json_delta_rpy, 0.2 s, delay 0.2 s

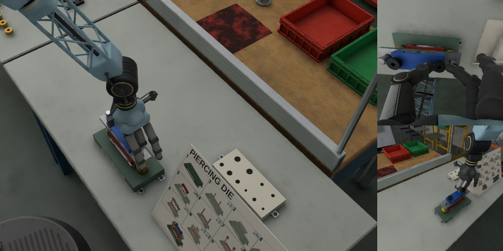R 567 -62 1018, 0 0 -100, 22 -98 0, 26, tips 0 -27 176, 30 93 177, 0 22 177, -30 93 177. Base. Camera 389 -820 2118, 26 54 -80, 90 -43 0

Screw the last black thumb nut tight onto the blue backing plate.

{"arm": {"position": {"x": -0.1, "y": 0.3, "z": 20.5}, "grip": 0.23, "thumb": {"thumb_x": 0.0, "thumb_y": -6.8, "thumb_z": -0.2}, "index": {"index_x": 0.0, "index_y": 6.7, "index_z": -3.1}, "middle": {"middle_x": 0.0, "middle_y": 7.9, "middle_z": 0.3}, "ring": {"ring_x": 0.0, "ring_y": 6.3, "ring_z": -2.9}}}
